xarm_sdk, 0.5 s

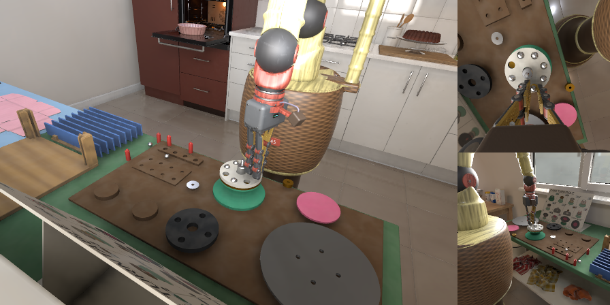R 470 36 109, 1 0 -100, -93 36 -1, 14. Camera 998 178 483, -78 -33 -53, -43 90 7
arm.set_servo_cartesian([470.4, 35.7, 109.0, -179.4, 0.0, -110.9])
arm.set_gripper_position(93)

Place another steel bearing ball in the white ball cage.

arm.set_servo_cartesian([469.9, 35.8, 100.2, -179.4, 0.0, -110.9])
arm.set_gripper_position(75)
